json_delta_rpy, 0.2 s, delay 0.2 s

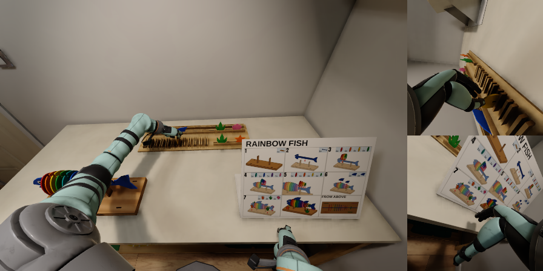R 322 -59 823, 0 0 -100, 100 0 0, 81, tips 13 -11 103, 18 88 105, 3 89 106. L 559 496 841, 47 19 -86, -46 89 -5, 11, tips 12 -27 104, 18 -51 105, 3 -51 105. Base. Head 30 37. Camera 124 45 1394, 62 40 -67, 50 -87 -5

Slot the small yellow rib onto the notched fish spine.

{"left": {"position": {"x": 3.9, "y": 1.7, "z": -6.4}, "rotation": {"roll": -0.1, "pitch": 0.0, "yaw": 0.5}}}
